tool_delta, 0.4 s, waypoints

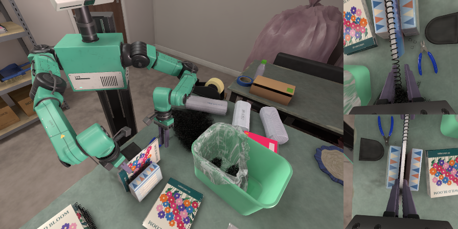R -155 583 325, 19 97 16, 76 -5 -64, 6. L -24 618 473, 2 97 -23, -75 17 64, 18. Camera 708, 1 68 73, 100 -1 0

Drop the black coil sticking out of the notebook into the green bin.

R499500504500500501498 L510486485500500500500
